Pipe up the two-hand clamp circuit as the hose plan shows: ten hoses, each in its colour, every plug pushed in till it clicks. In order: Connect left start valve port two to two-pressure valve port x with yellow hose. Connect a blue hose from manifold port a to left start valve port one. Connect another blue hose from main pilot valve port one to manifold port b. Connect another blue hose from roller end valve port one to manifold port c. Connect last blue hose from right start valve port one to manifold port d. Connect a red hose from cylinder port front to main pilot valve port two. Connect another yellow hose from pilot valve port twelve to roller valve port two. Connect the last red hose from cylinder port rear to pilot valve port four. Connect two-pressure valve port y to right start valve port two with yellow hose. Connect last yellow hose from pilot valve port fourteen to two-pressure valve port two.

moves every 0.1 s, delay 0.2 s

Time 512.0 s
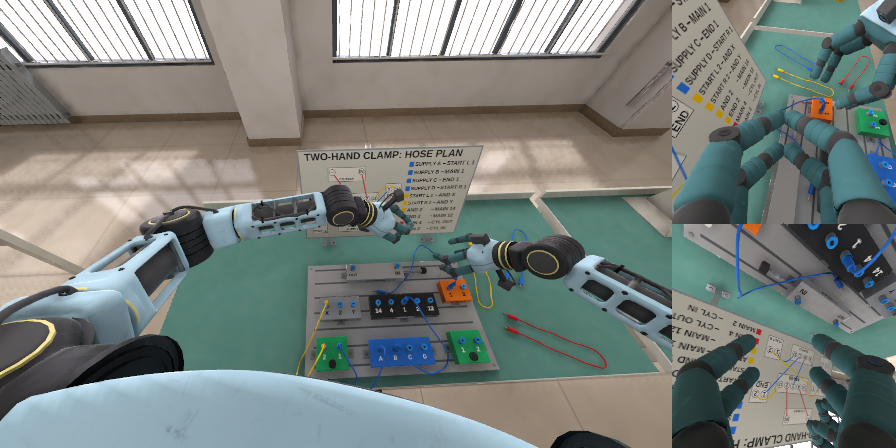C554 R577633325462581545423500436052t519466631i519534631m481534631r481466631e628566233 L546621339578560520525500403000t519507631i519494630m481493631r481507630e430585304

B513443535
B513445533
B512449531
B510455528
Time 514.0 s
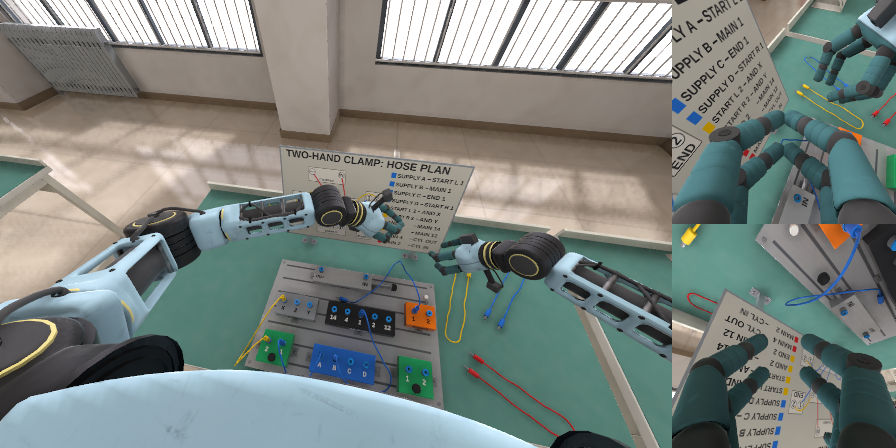C554 R572637326475586544412499452026t519480631i519522631m481522631r481479631e625572239 L535622339577560520525500403000t519507631i519494630m481493631r481507630e421584301

R456535516493546497500t500509497i500487496m500488496r500513496 L426507506e447479477
R454541516498545499500t500499500i500499500m500499500r500501500 L426507506
R460546513502538499500t500497501i500502501m500502501 L432506505
R469549509503529499500 L441505504
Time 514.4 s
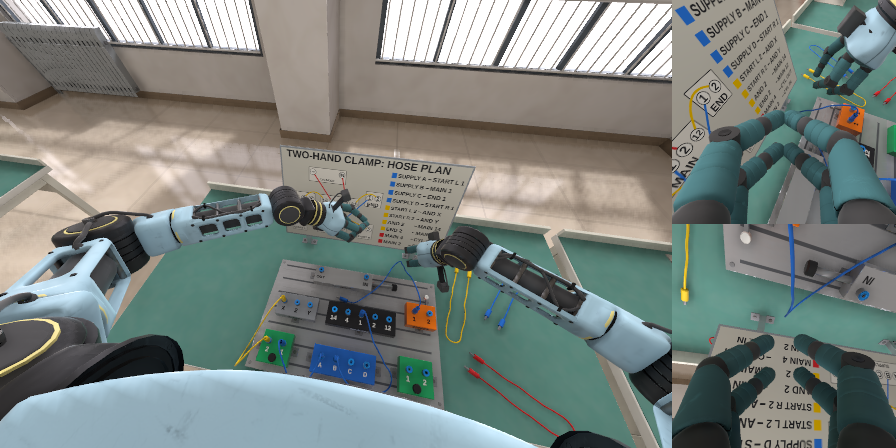C554 R556652332504592540401499510014t519484630i519515630m481515629r481486630e611589254 L507625341578560520525500403000t519507631i519494630m481493631r481507630e403578292

R480550505502518499500 L455504503
R488549503501510500500 L469503502
R494542501 L484501501
R497532500501502500500
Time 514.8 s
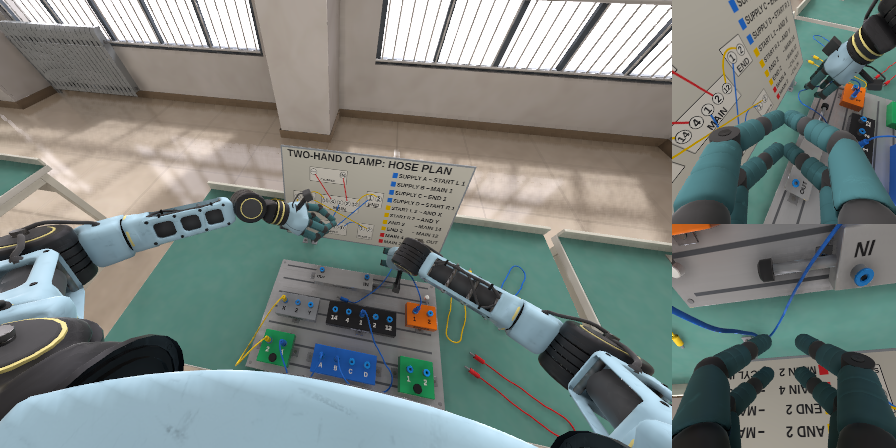C554 R550667334513591540405500531021t519481631i519518631m481519631r481482631e596600259 L493626343578560520525500403000t519507631i519494630m481493631r481507630e394573284

R499519498
hold
R501502498
hold
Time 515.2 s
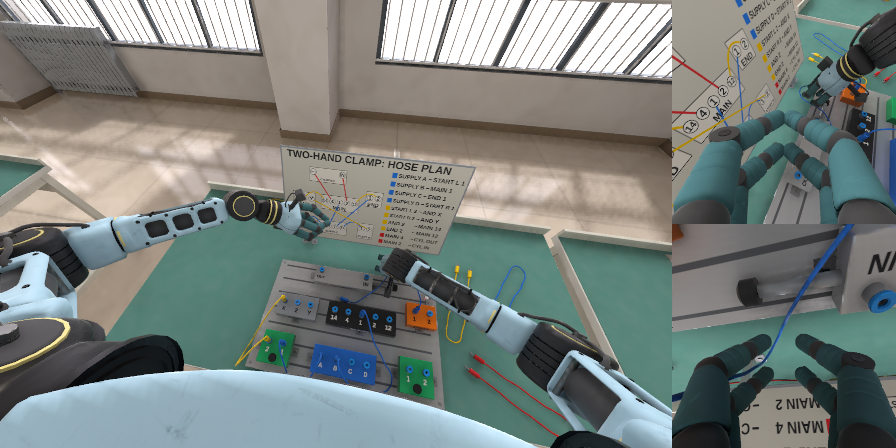C554 R549676334514591540406500533022t519481631i519519631m481519631r481482631e591603259 L491626343578560520525500403000t519507631i519494630m481493631r481507630e392573283

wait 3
R501499499
R502499499 L502500499
hold
hold
L501499498
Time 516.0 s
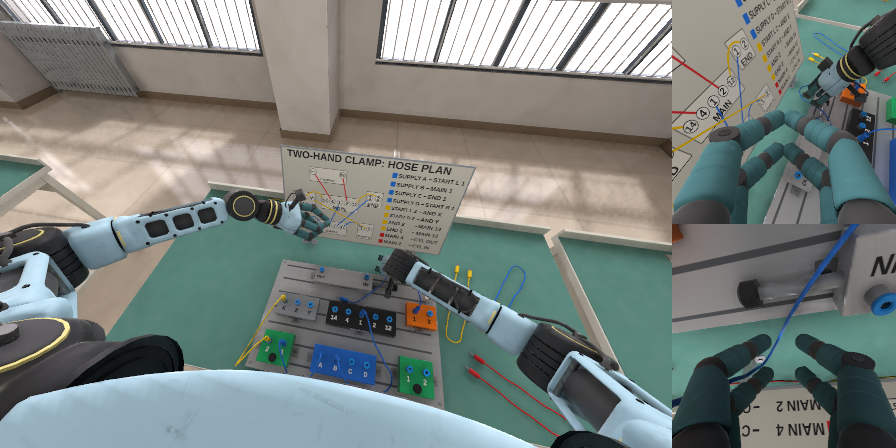C554 R549676334514590540406500533022t519481631i519519631m481519631r481482631e592602259 L491626343578560520525500403000t519507631i519494630m481493631r481507630e393573284

hold
hold
R501506501
R502513504
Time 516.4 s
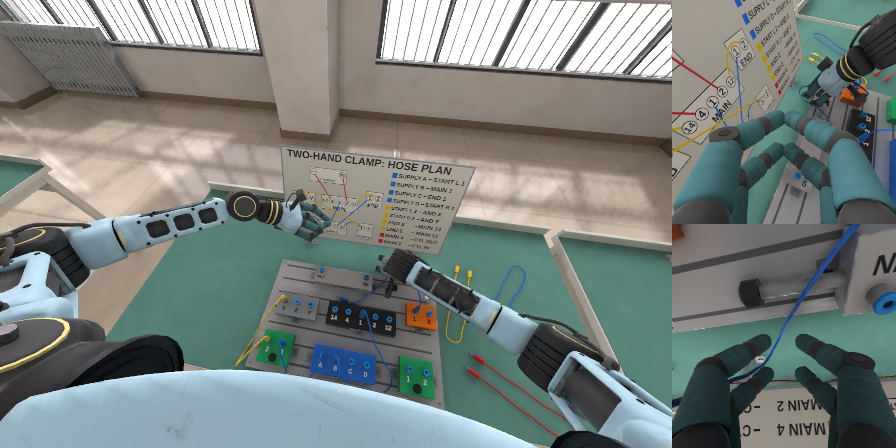C554 R549676334514590540406500533022t519481631i519519631m481519631r481482631e592602259 L491626343578560520525500403000t519507631i519494630m481493631r481507630e393573283

R502518506
R502518506
R503516505
R502512504
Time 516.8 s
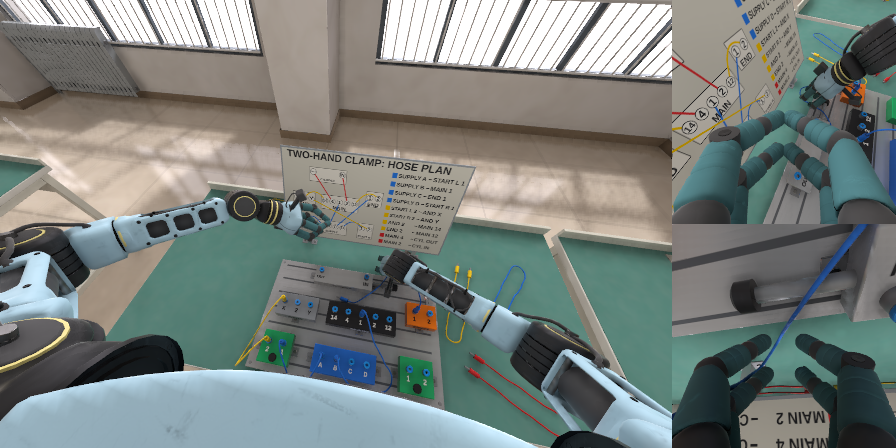C554 R550683337514591540406500533022t519481631i519519631m481519631r481482631e588603260 L491626343578560520525500403000t519507631i519494630m481493631r481507630e393573283

R502507502
hold
hold
Rt500505500i500495500m500496500r500505500
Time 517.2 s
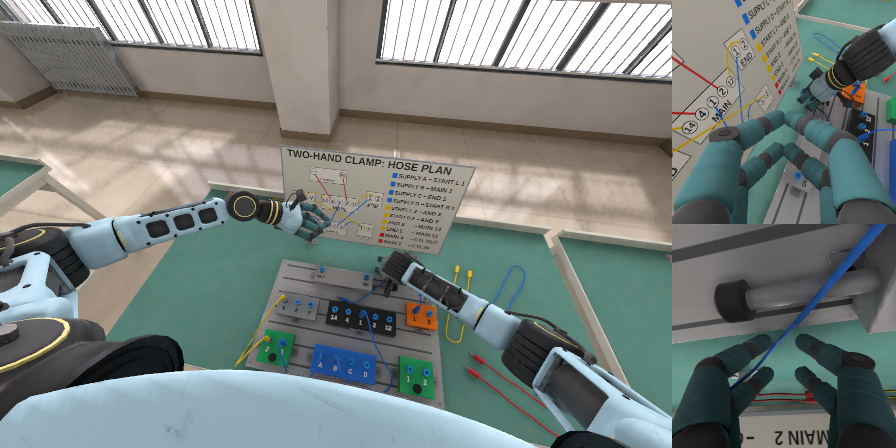C554 R550685338514590540406500533022t519481631i519519631m481519631r481482631e586604261 L491626343578560520525500403000t519507631i519494630m481493631r481507630e393573283

hold
Rt500505500i500495500m500496500
Rt500505500i500495500m500496500r500505500
Rt500505500i500495500m500496500r500505500
Rt500505500i500495500m500496500r500505500
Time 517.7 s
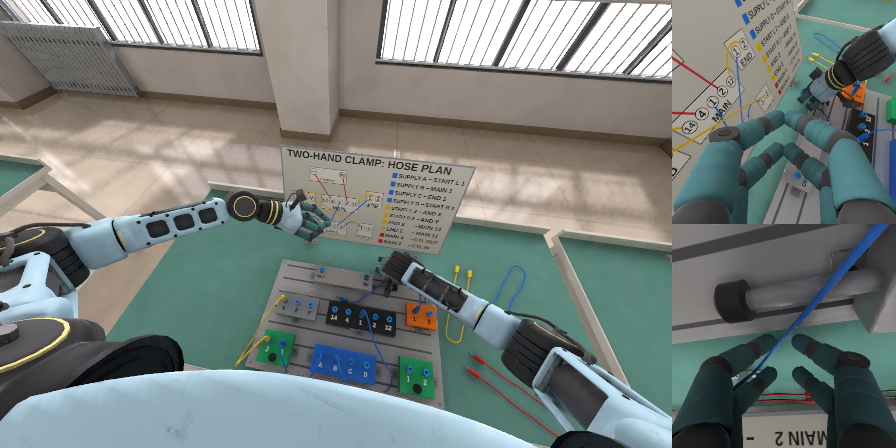C554 R550685338514590540406500533011t519487631i519513631m481515631r481486631e586604261 L491626343578560520525500403000t519507631i519494630m481493631r481507630e393573283

Rt500505500i500495500m500496500r500505500
Rt500505500i500495500m500496500r500505500
Rt500506500i500495500m500496500r500505500
Rt500506500i500495500m500496500r500505500
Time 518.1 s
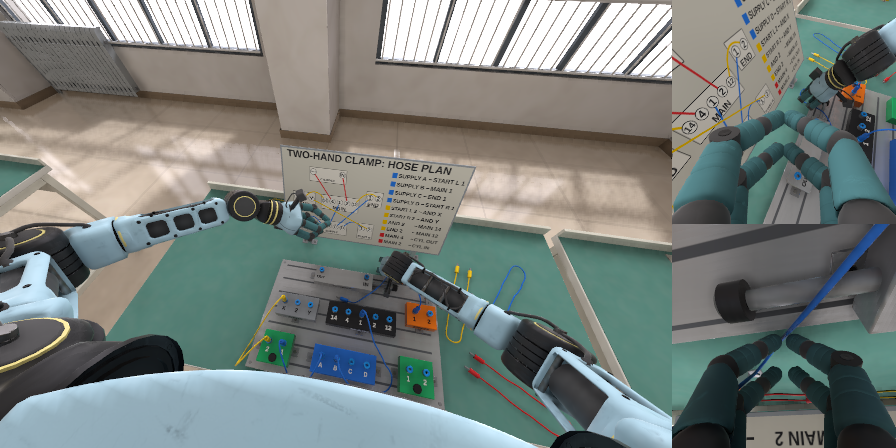C554 R550685338514590540406500533000t519492631i519508631m481511631r481492631e586604261 L491626343578560520525500403000t519507631i519494630m481493631r481507630e393573283

Rt500507499i500493499m500496500r500505500
Ri500492499m500495500r500505500
Rt500504498i500495498m500498499r500502499
Rt500517491i500475486m500478488r500522487
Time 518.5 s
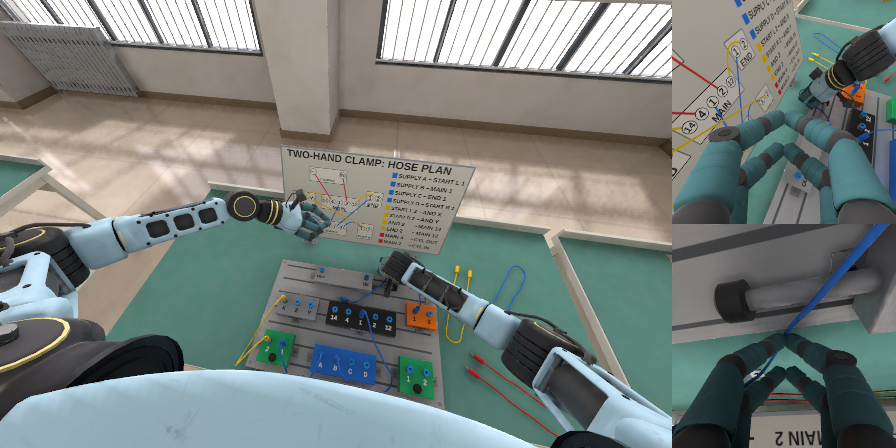C554 R550685338514590540406500533000t519495633i519508633m481508632r481495632e586604261 L491626343578560520525500403000t519507631i519494630m481493631r481507630e393573283

Rt500523486i500467477m500470480r500530479 Lm500503498
Rt500514491i500476485m500479488r500520487
Rt500497497i500496494m500498496r500500496
Rt500486499i500511498m500511500r500486500
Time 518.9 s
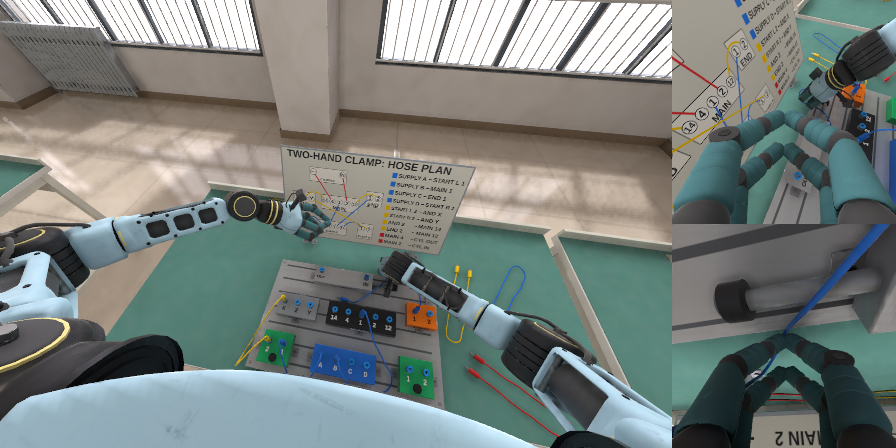C554 R550685338514590540406500533000t519497632i519506633m481507631r481497631e586604261 L491626343578560520525500403000t519507631i519494630m481493630r481507630e393573283

Rt500486500i500513499m500512500r500485500
Rt500489501i500512501
Rm500506501
hold
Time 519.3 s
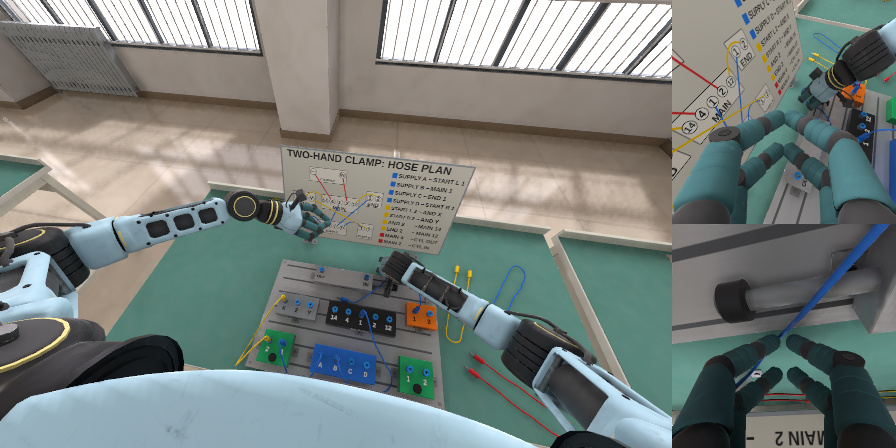C554 R550685338514590540406500533018t519483631i519516631m481517631r481484631e586604261 L491626343578560520525500403000t519507631i519494630m481493630r481506630e393573283

hold
hold
R502502499500498500500
R504504499500496500500
R506506498500495500500
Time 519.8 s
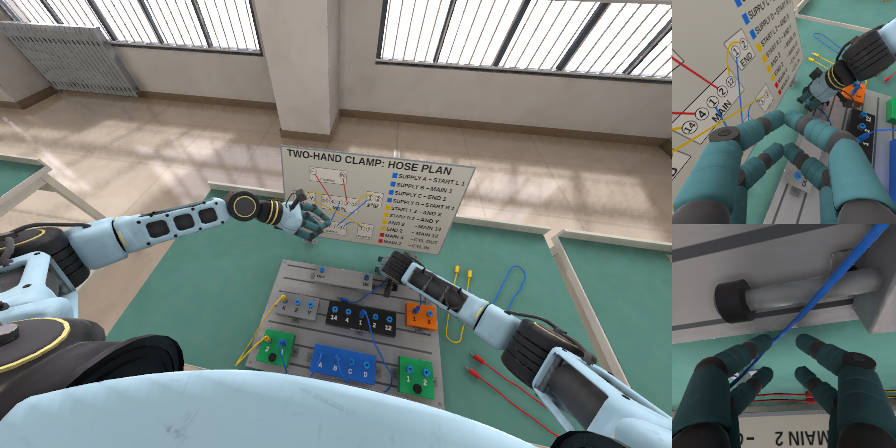C554 R550685338514590540406500533021t519481631i519519631m481519631r481481631e586604261 L491626343578560520525500403000t519507631i519494630m481493630r481506630e393573283

R505506498500495500500
R504504497t500499500
hold
hold
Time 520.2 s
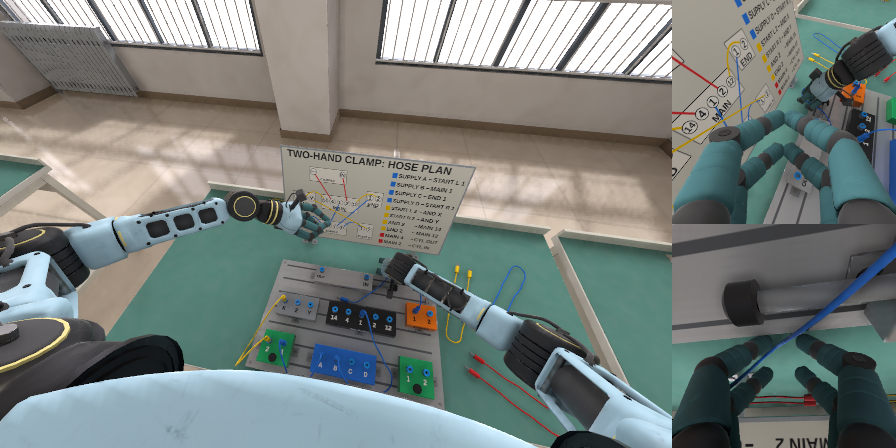C554 R552687338512590541404500527021t518482631i519519631m481519631r481481631e588604260 L491626343578560520525500403000t519507631i519494630m481493630r481506630e393573283

R501501498t500503501i500495500m500495500r500504500
Lm500504499
Rt501504501m500495500r500504500
Rt501505500i500495500m500495500r500504500
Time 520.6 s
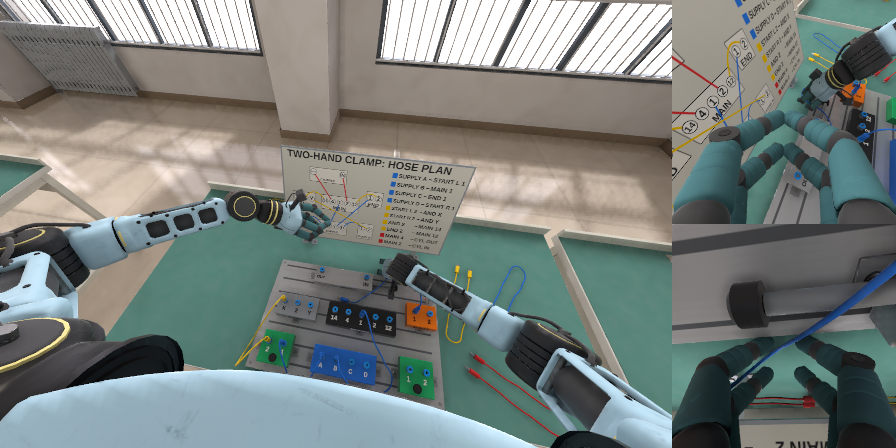C554 R552687338512591541404500527015t518485631i519516631m481516631r481483631e588604260 L491626343578560520525500403000t519507631i519494630m481493630r481506630e393573283

Rt501506500i500495500m500495500r500504500
Rt500506500i500495500m500495500r500504500
Rt500506499i500495500m500495500r500504500 L500499499
Rt500506499i500495500m500495500r500504500
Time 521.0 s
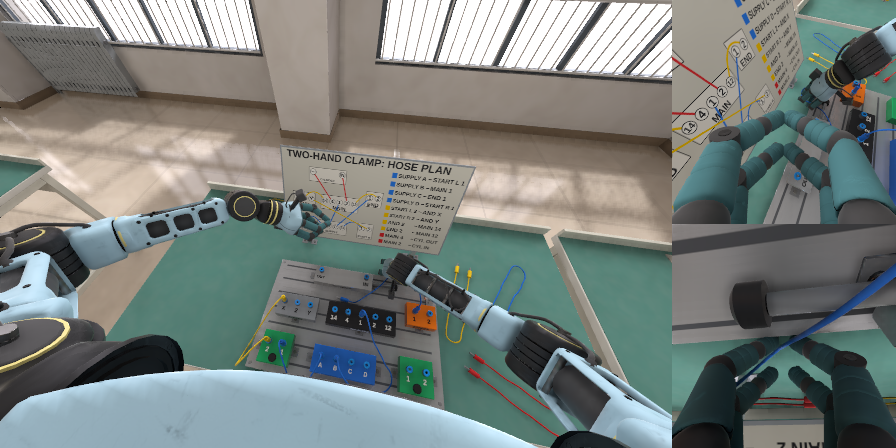C554 R552688338512591541404500527005t518489632i519511631m481511631r481487631e588604260 L491626343578560520525500403000t519507631i519494630m481493631r481507630e393573283

Rt501507499i500495500m500495500r500504500
Ri500495500m500495500r500504501
Rt501507499i500494499m500495500r500504500
Rt501503499i500498499m500494500r500505500
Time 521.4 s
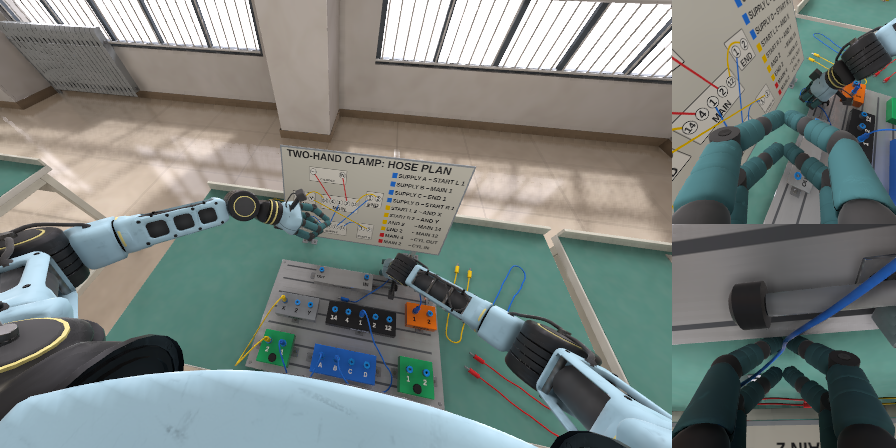C554 R552688338512591541404500527000t518492632i519509632m481506631r481491631e588604260 L491626343578560520525500403000t519507631i519494630m481493631r481507630e393573283

Rr500507499
hold
Rt500504498i500497498m500495498
Rt500517491i500477488m500476485r500522487
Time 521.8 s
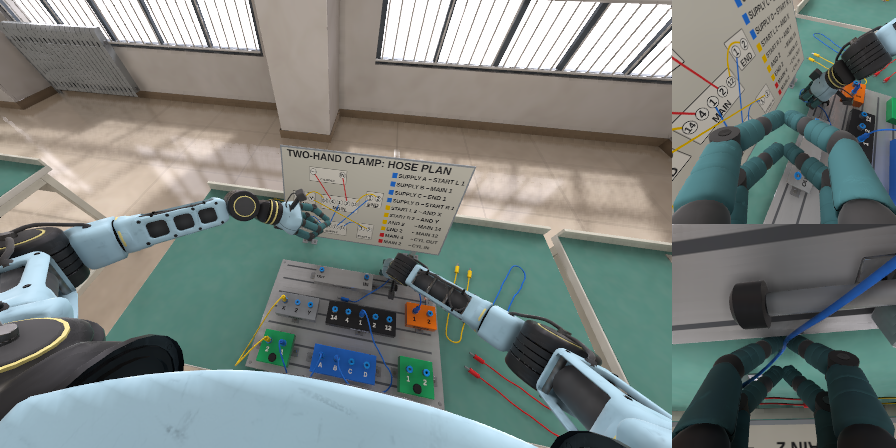C554 R552688338512591541404500527001t518492632i519509632m481505633r481492633e588604260 L491626343578560520525500403000t519507631i519494630m481493631r481507630e393573283

Rt501528482i500462472m500460468r500538470
Rt501535473i500454457m500453451r500546454
Rm500454452r500545455
hold
Rr500544456
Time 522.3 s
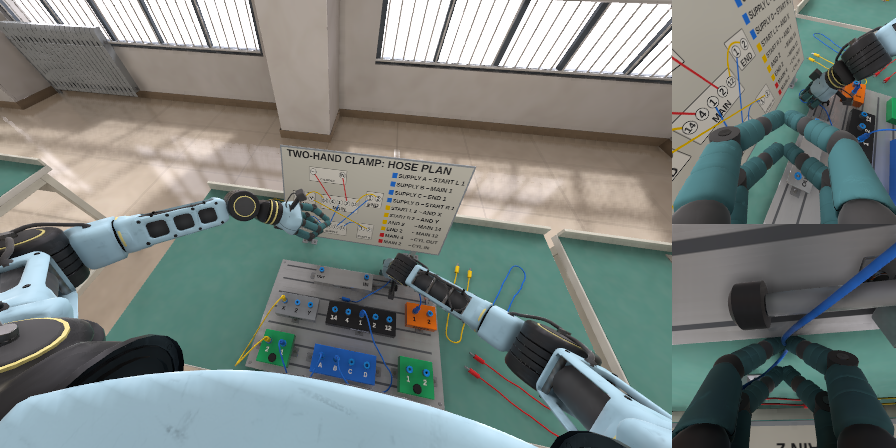C554 R552688338512591541404500527000t518495631i519506630m481503632r481495632e587604260 L491626343578560520525500403000t519507631i519494630m481493631r481507630e393573283

Ri500457459
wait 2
R502495499 L500504493500501498500t500500499i500502499m500501499r500499499
R503489500 L499508486501502497500t500506500i500495500m500494500r500506500
R503481499500501500500t500531477i500458462m500456456r500543460 L498512480501503495500t500512501i500488501m500486501r500514501
R501475497500503500500t500527482i500463471m500460466r500538469 L497514478501503494500t500512501i500486501m500485501r500515501
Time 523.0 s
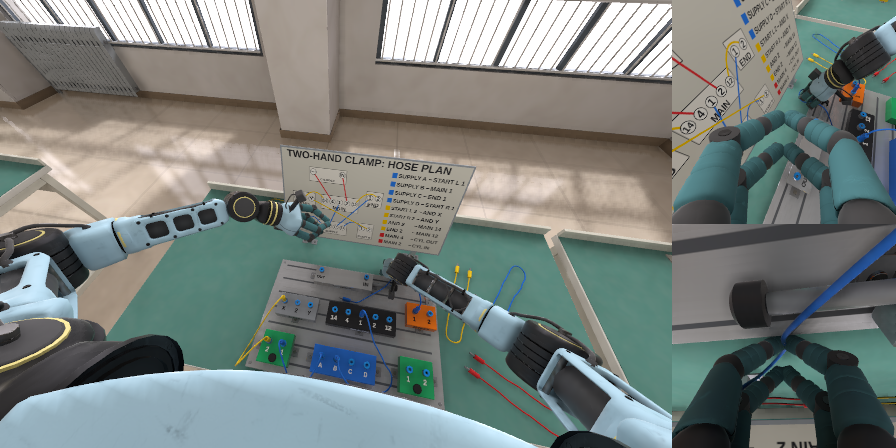C554 R553685338512591541404500527000t518495631i519506630m481503632r481495632e589603260 L491628340579558519523500403002t519510630i519492630m481491630r481509630e392574282

R498469495499505501500t500522487i500470480m500466475r500531478 L497515477501504494500m500489501r500511501
R495465492498508501500i500469479r500532477e509493503 L497515477502504494500m500495500r500505500
R492460489495512502500t500525484i500465474m500462469r500536472 L498516477501504494500i500498500m500499500r500501500
R490456485492517504500t500528481i500461469m500459464r500540467 L498516477501503494500m500501500r500499500
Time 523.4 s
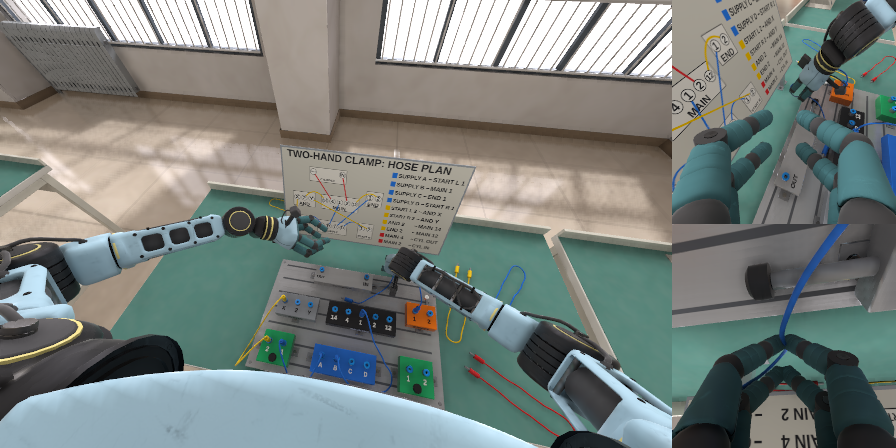C554 R552676336513591539405500532000t518495631i519507631m481504632r481494632e593601260 L490633333584552517519500402023t519520631i519480631m481479632r481521631e390576277

R488453483489520506500t500530478i500458463m500456458r500542461 L498516477501503494500t500499500
R488452482487522507500t500533475i500456458m500454452r500545456 L497515477501504494500i500501500
R488451481486524509500 L497516477501504494500r500499500
R490450481486525510500 L497516477501504494500m500501500
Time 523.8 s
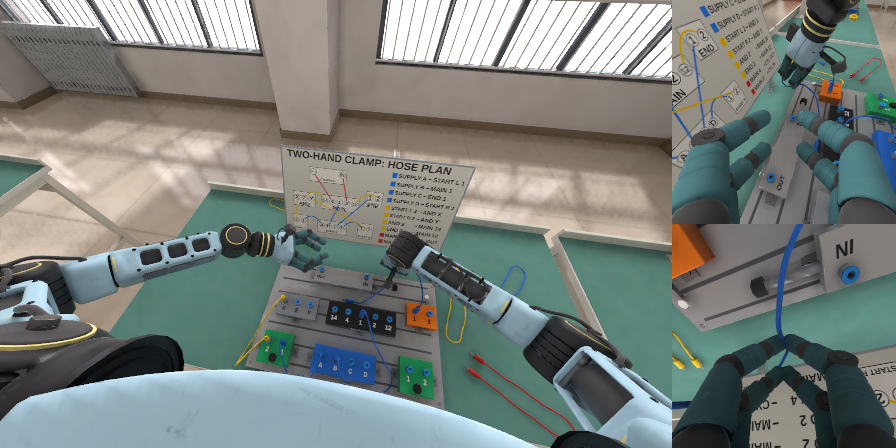C554 R548660331515596526415499553000t518496630i519506631m481503632r481494632e594600262 L490639325588545514515500401024t519520631i519480631m481479631r481521631e390580272

R492451482487526511500 L498515478501503494500r500499500
R495453484488526512500 L498512481500503495500
R498457486489525512500e504492507 L499508487500502497500
R501460488491524512500e513485507
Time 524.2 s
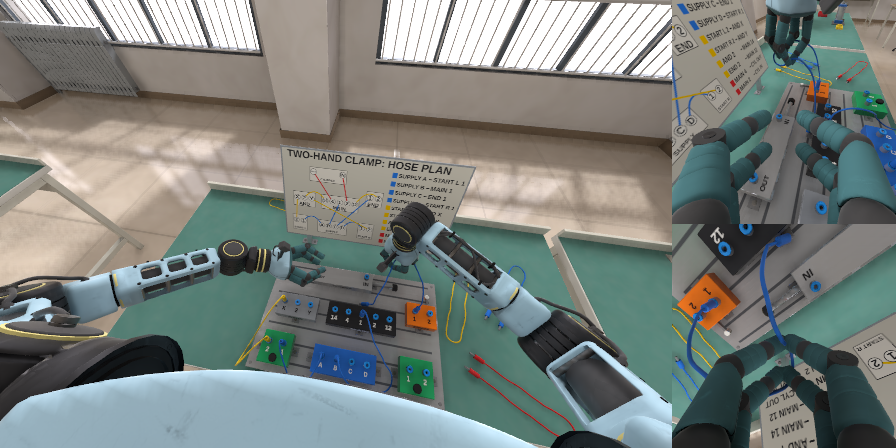C554 R545642324506600507436499577000t518496630i519506631m481503632r481494632e592599264 L489644318592538510511500401022t519519631i519481631m481480631r481520631e390585266

R504463489492524512500e520481506
R505464490493524513500e523480502
R506465490494524513500e525480498
R506465490495523513500e526479494
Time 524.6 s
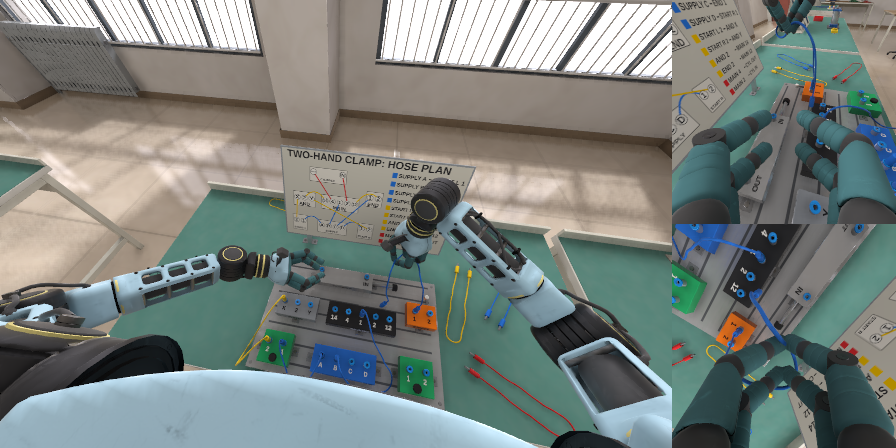C554 R545628320492600498461499592000t518496630i519506631m481503632r481494632e598593265 L488645317592537509510500401022t519519631i519481631m481480631r481519631e390586265

R506470491496520512500e524481492
R505476492497516510500e518487492
R503485495499510507500
R501493498499505503500
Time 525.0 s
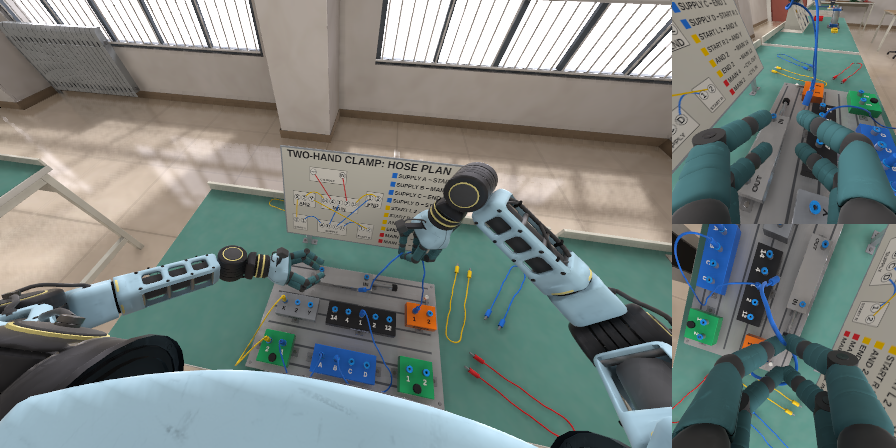C554 R547618317477597497486500599000t518496630i519507631m481503632r481494632e607587263 L488645317592538509510500401022t519519631i519481631m481480631r481519631e390586265

Rt501530478i500457462m500456457r500543460
Rt500526483i500462471m500460466r500538469
Rt500521488i500469479m500466475r500531478
Rt500516491i500475485m500472482r500525484
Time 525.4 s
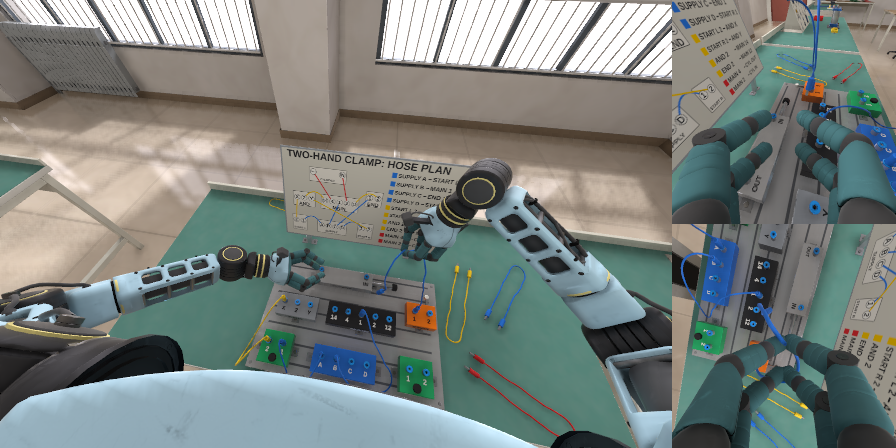C554 R547616317474597497490500600000t518496630i519507631m481503632r481494632e608586262 L488645317592538509510500401022t519519631i519481631m481480631r481519631e390586265

hold
Rr500526484
hold
hold
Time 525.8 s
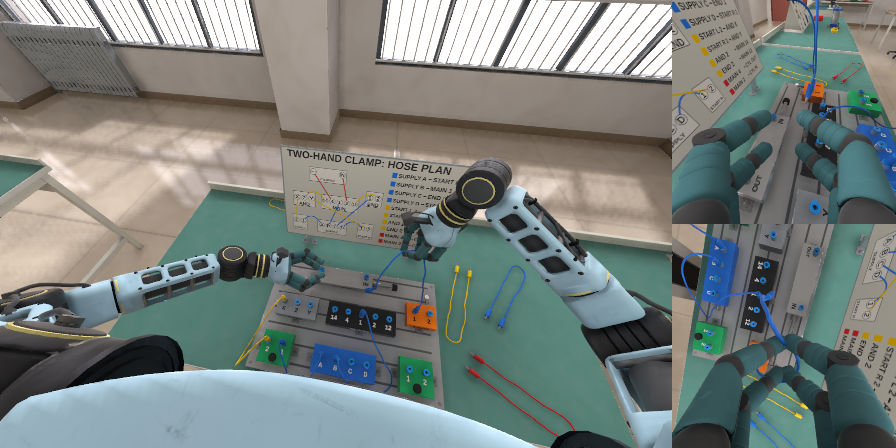C554 R547616317474597497490500600000t518496630i519507631m481503632r481494632e608586262 L488645317592538509510500401022t519519631i519481631m481480631r481519631e390586265

hold
hold
hold
hold
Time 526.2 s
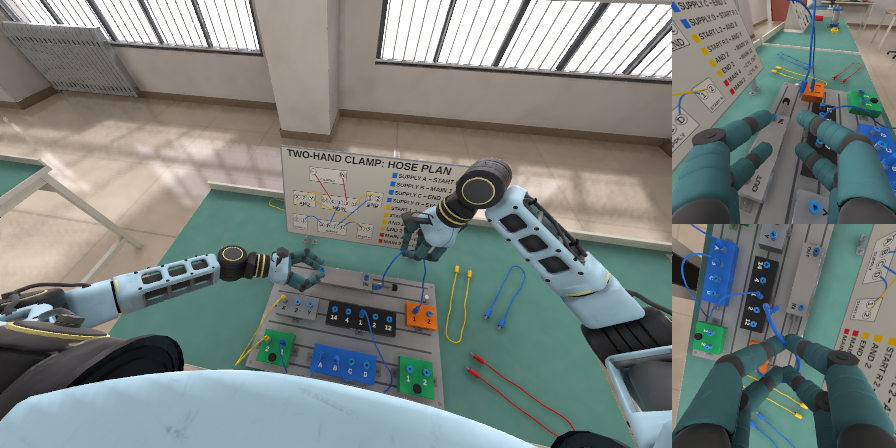C554 R547616317474597497490500600000t518496630i519507631m481504632r481494632e608586262 L488645317592538509510500401022t519519631i519481631m481480631r481519631e390586265

hold
hold
hold
hold
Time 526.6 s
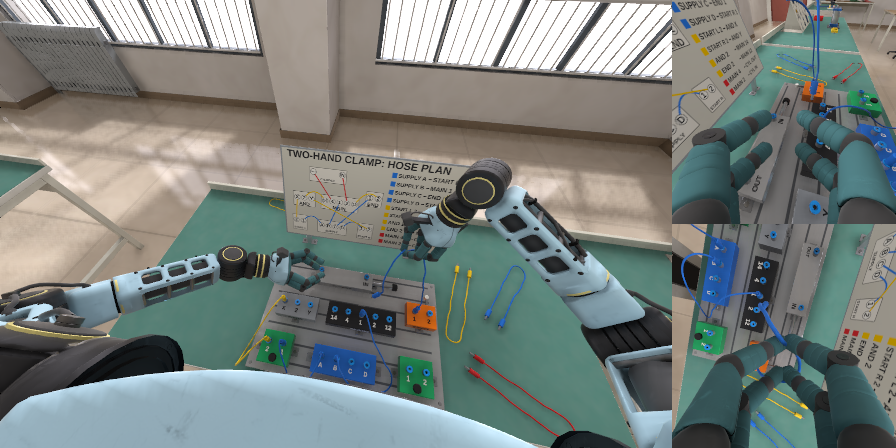C554 R547616317474597497490500600000t518496630i519507631m481504632r481494632e608586262 L488645317592538509510500401022t519519631i519481631m481480631r481519631e390586265

hold
hold
hold
hold
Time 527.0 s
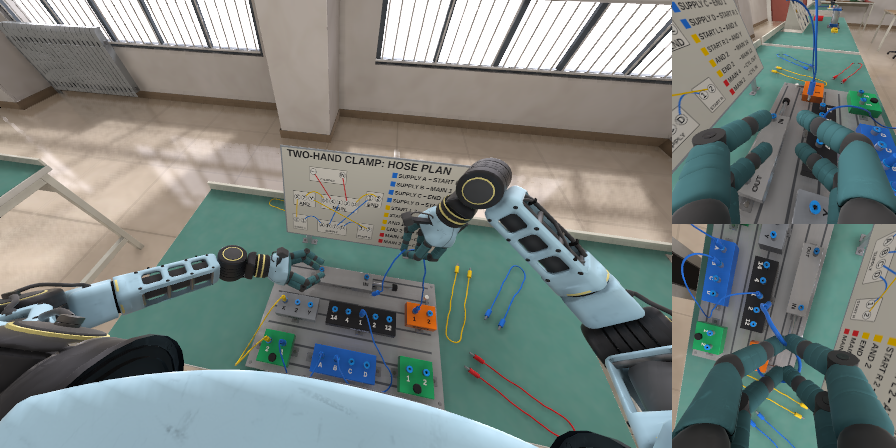C554 R547616317474597497490500600000t518496630i519507631m481504632r481494632e608586262 L488645317592538509510500401022t519519631i519481631m481480631r481519631e390586265

hold
hold
hold
hold
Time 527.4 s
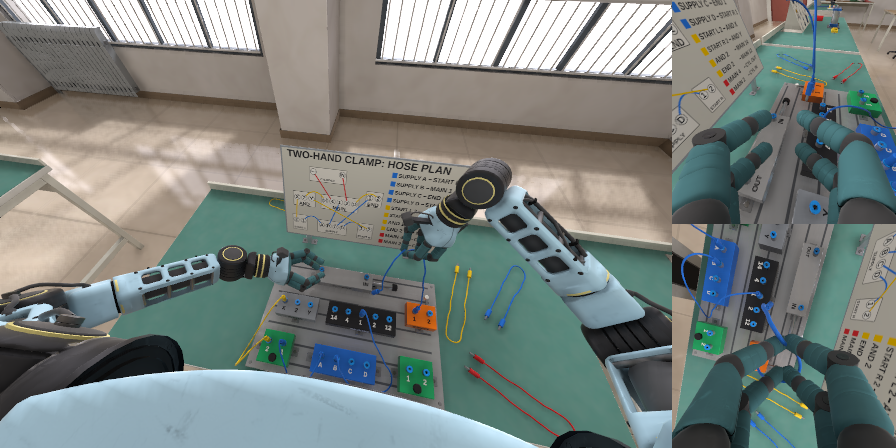C554 R547616317474597497490500600000t518496630i519507631m481504632r481494632e608586262 L488645317592538509510500401022t519519631i519481631m481480631r481519631e390586265

hold
hold
hold
hold
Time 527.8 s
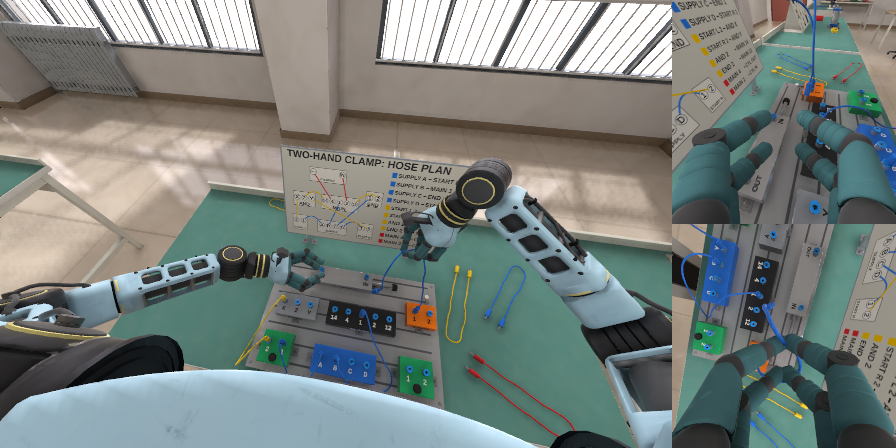C554 R547616317474597497490500600000t518496630i519507631m481504632r481494632e608586262 L488645317592538509510500401022t519519631i519481631m481480631r481519631e390586265

hold
hold
hold
hold
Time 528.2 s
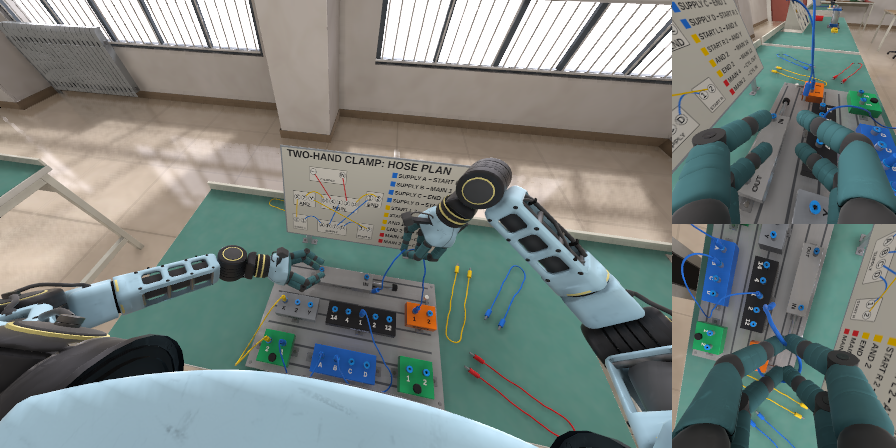C554 R547616317474597497490500600000t518496630i519507631m481504632r481494632e608586262 L488645317592538509510500401022t519519631i519481631m481480631r481519631e390586265

hold
hold
L508503498500503500500e505503508
L516507497500507500500
L527513497500512501500
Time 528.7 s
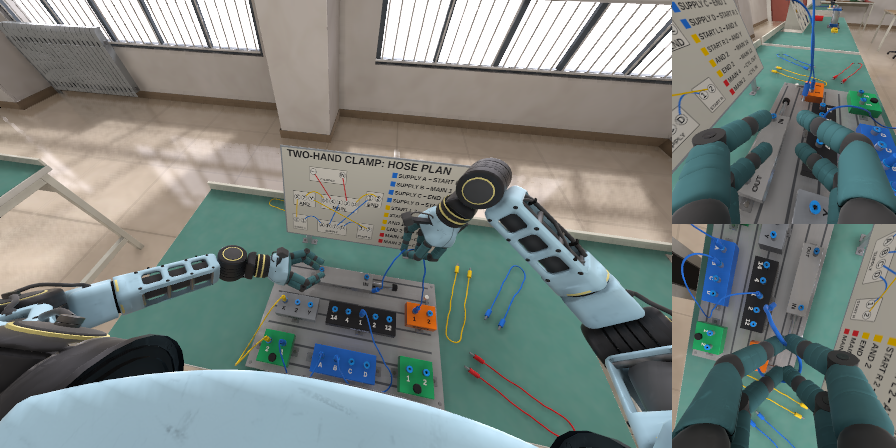C554 R547616317474597497490500600000t518496630i519507631m481504632r481494632e608586262 L489645317592538509510500400022t519519631i519481631m481480631r481519631e390586266

L535517496500516501500
L541520495500518501500
L543520495501519501500
L543520494501519502500
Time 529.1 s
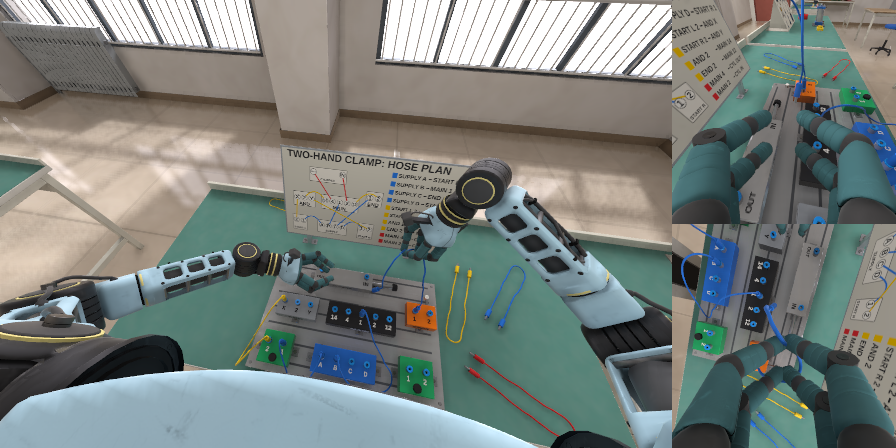C554 R547616317474597497490500600000t518496630i519507631m481504632r481494632e608586262 L501651315592537492492500400022t519519631i519481631m481480631r481519631e400594274

L541519494501518502500
L535517495500515502500
L526512496500511502500
L515506498500507501500
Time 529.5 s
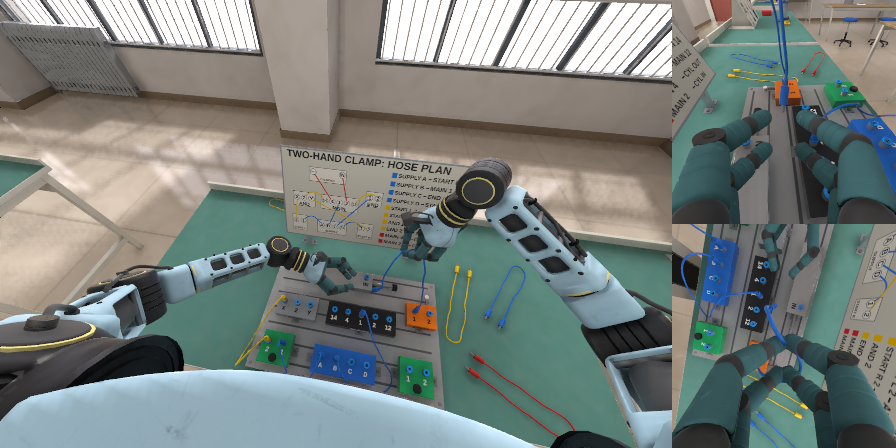C554 R547616317474597497490500600000t518496630i519507631m481504632r481494632e607586262 L515659313588538472469500405022t519519631i519481631m481480631r481519631e417601283

L506502498501503501500
hold
hold
hold
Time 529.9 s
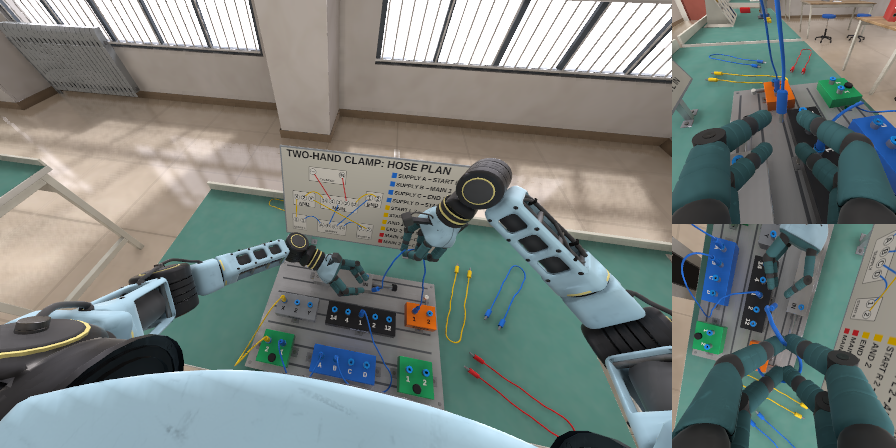C554 R547616317474597497490500600000t518496630i519507631m481504632r481494632e607586262 L519660313586539466463500407022t519519631i519481631m481480631r481519631e423602285

hold
hold
L499500500
hold
hold
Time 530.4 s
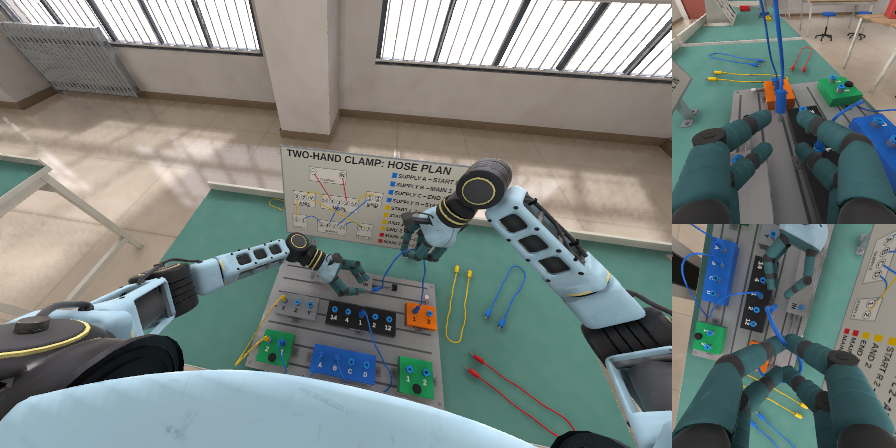C554 R547616317474597497490500600000t518496630i519507631m481504632r481494632e607586262 L519660313586540467464500407022t519519631i519481631m481480631r481519631e422602285

hold
L507503497
L513507495
L518509494e517504503
L518508494e517503503
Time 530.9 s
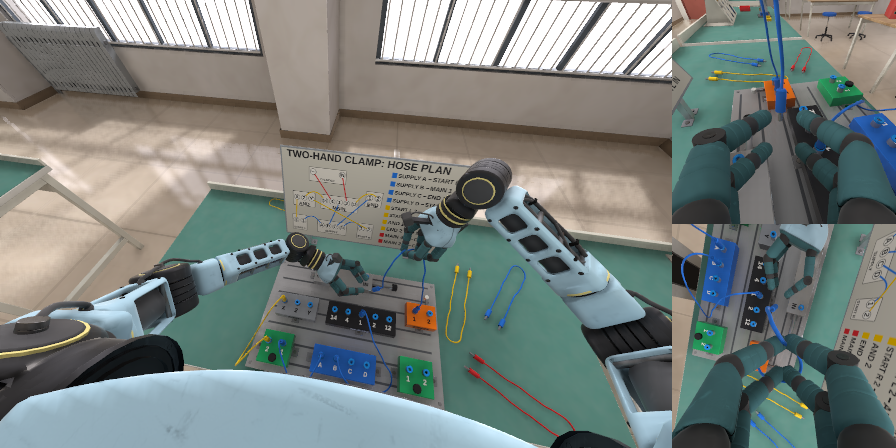C554 R547616317474597497490500600000t518496630i519507631m481504632r481494632e608586262 L520661313586540467464500407022t519519631i519481631m481480631r481519631e425603285

L515507495
L511505495
L507502496
L502501498
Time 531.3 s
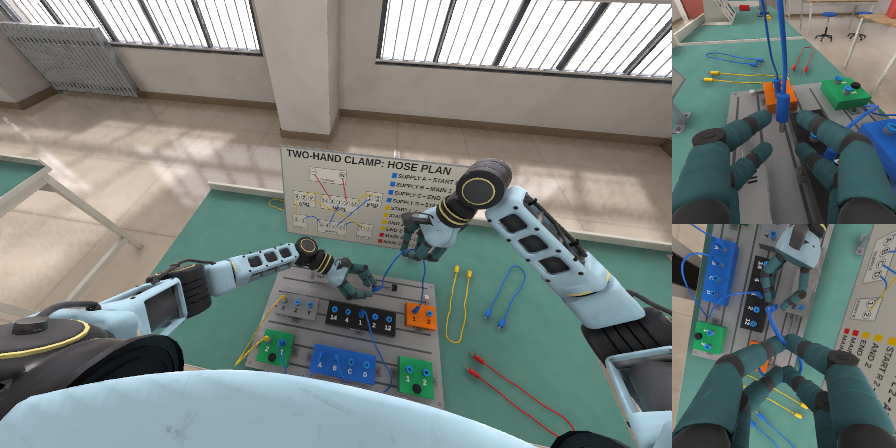C554 R547616317474597497490500600000t518496630i519507631m481504632r481494632e607586262 L527665311586539466463500407022t519519631i519481631m481480631r481519631e430604285

L500500499
Lt500494500i500506500m500506500r500495500
hold
Lt500494500i500506500m500506500r500495500
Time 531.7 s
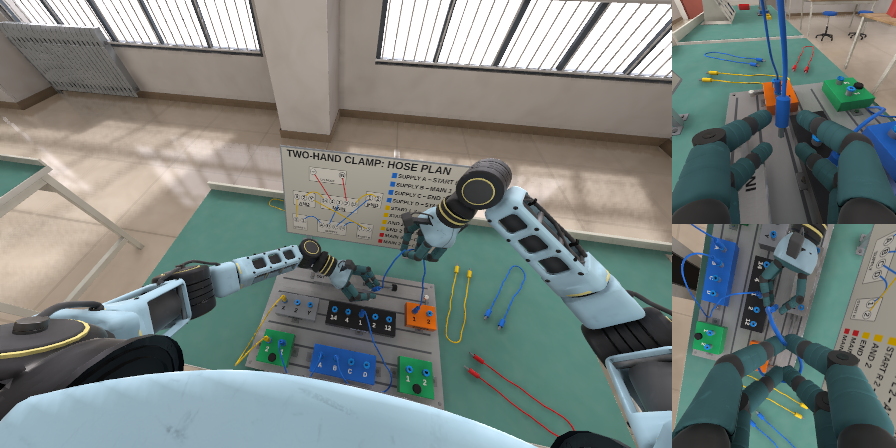C554 R547616317474597497490500600000t518496630i519507631m481504632r481494632e607586262 L527665311586540467464500407017t519517631i519483631m481483631r481518631e430604285

Lt500494500i500506500m500506500r500495500
Lt500494500i500506500m500506500r500495500
Lt500499500i500501500m500506500r500495500
Li500501499m500506500r500495500
